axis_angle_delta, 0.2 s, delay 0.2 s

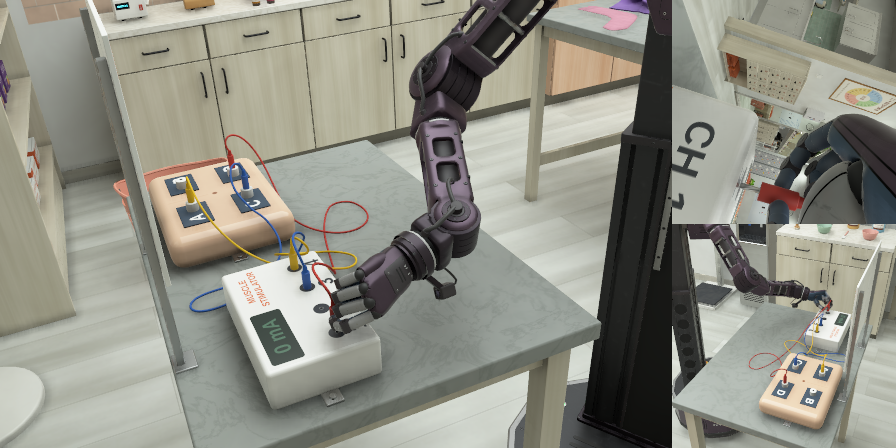R 571 -285 88, 52 -76 -39, 85 49 17, 2, tips 14 27 90, 17 46 92, 5 38 53, -8 36 47, -18 35 43. Base. Camera 1048 155 582, -66 -57 -49, -61 78 -9

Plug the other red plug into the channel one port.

position: 0.0 0.0 -0.5; rotation: 0.55 0.43 0.72 0.1; gripper: 0.0; thumb: 0.2 0.9 -0.4; index: 0.0 -0.8 -0.5; middle: 0.0 0.0 0.0; ring: 0.0 -0.1 0.0; little: 0.1 -0.1 0.1
base: 0.0 0.0 0.0
